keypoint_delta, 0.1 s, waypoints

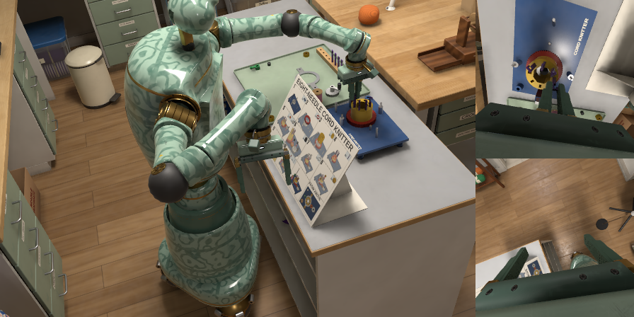R -46 958 930, 4 91 -41, -99 -1 -14, 110. L 274 1087 1445, -1 100 0, -95 -1 -30, 11. Base. Camera 1241, -8 68 73, 99 12 0

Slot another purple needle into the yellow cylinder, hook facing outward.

R500499500 L500506501504501501495500498 B500500500
